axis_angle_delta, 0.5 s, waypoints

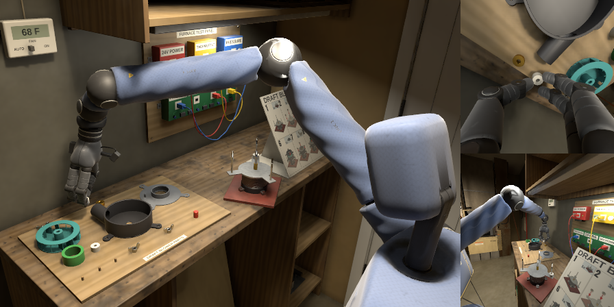R 888 123 67, 11 17 -98, -58 81 7, 11, tips 0 -18 175, 15 18 178, -15 12 176. Base. Camera -30 583 654, 58 -70 -42, -75 -65 4

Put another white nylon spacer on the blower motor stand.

position: -4.6 -7.6 2.7; rotation: -0.03 0.13 -0.99 3.7; gripper: 0.0; thumb: 0.0 0.5 -0.2; index: 0.0 -0.7 -0.2; middle: 0.0 0.0 0.0
base: 0.0 0.0 0.0
